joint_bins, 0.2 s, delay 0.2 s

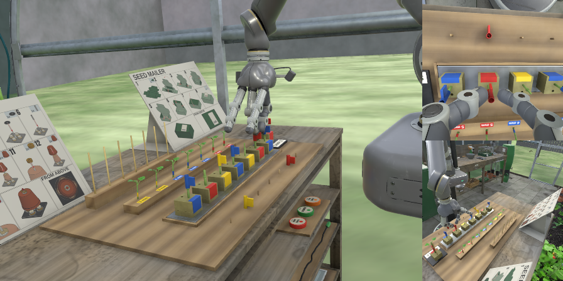R joints 29 36 2 94 -12 64 -147, 576 -236 115, -1 12 -99, -15 98 12, 13, tips 0 -19 175, 30 122 160, 0 17 178, -30 120 160. Torso joints 813. Camera -17 679 381, 62 -74 -26, -78 -62 -8

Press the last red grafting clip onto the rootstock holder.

138 122 130 149 136 108 121 22 128 128 128 128 127 129 128 128 128 128 128 128 128
